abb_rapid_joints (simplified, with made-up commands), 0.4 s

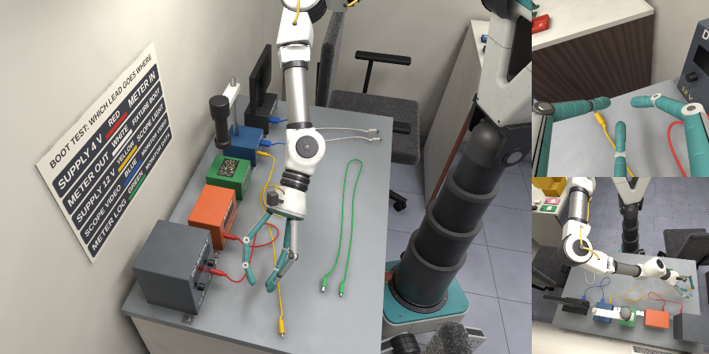R joints 79 20 -130 95 -17 -21 -122, 558 178 894, 41 67 -63, 41 -74 -52, 33, tips 0 -22 199, 20 12 199, -20 12 199. Torso joints 469. Base. Camera 624 592 1635, -12 -69 -71, -99 16 0
MoveAbsJ [79.5,20.5,-129.9,95.2,-16.8,-20.8,-121.9], v10, fine, tool0;
g_MoveTo 32.5;
Set_thumb [0.0,-22.0,199.0];
Set_index [19.7,11.6,199.3];
Set_middle [-19.9,11.8,199.2];
Set_torso [469.2];
Set_base [0.0,0.0,0.0];

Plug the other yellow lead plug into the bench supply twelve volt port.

MoveAbsJ [80.2,17.0,-130.1,86.8,-22.9,-2.9,-128.8], v100, fine, tool0;
g_MoveTo 32.4;
Set_thumb [0.0,-22.0,198.4];
Set_index [19.8,11.5,199.2];
Set_middle [-19.6,11.7,199.1];
Set_base [0.1,-0.2,0.0];
